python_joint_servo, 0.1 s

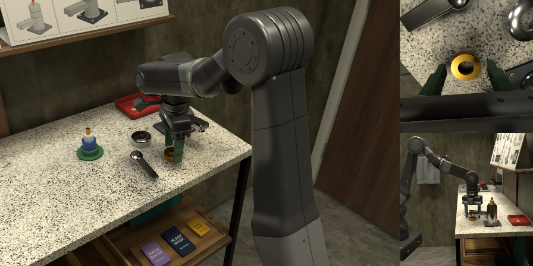R joints -11 31 82 0 67 -74, 556 30 844, 0 0 -100, 100 -8 0, 64. Torso joints 281. Base. Camera -210 382 1471, 72 -40 -56, -44 -90 8
arm.servo_j([-0.193, 0.544, 1.430, -0.002, 1.167, -1.293])
arm.gripper.move(0.064)
torso.move(0.281)
base.move(0.000, 0.000, 0.000)

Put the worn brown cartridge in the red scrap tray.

arm.servo_j([-0.165, 0.511, 1.330, 0.032, 1.287, -1.191])
arm.gripper.move(0.053)
